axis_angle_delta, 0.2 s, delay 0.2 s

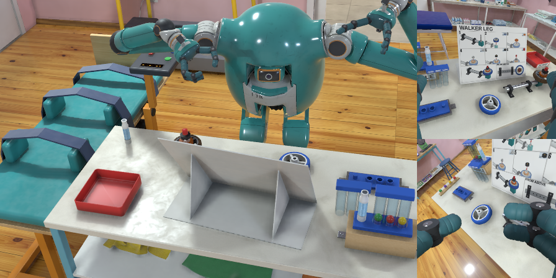R 400 -163 286, 58 73 -35, 63 -68 -38, 41, tips 0 -34 133, 12 24 131, -12 24 131. L 316 306 374, 84 -51 -19, -50 -86 11, 126, tips 0 75 145, 12 -74 147, -12 -74 147. Base. Camera 1863 209 1128, -78 -21 -59, -20 98 -8

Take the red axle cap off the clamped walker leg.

right gripper: 2.6; thumb: 0.0 1.0 -0.4; index: 0.0 -0.5 0.0; middle: 0.0 -0.5 0.0
